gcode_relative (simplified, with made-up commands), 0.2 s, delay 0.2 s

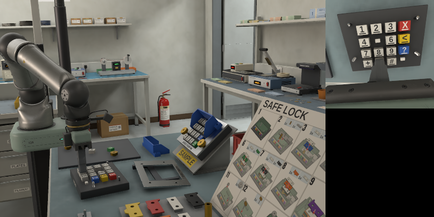R 659 159 50, 1 1 -100, 99 11 1, 0. Base. Camera 1634 120 428, -94 28 -21, 29 96 -3

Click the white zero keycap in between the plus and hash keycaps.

G91 G1 X0.0 Y0.0 Z2.4
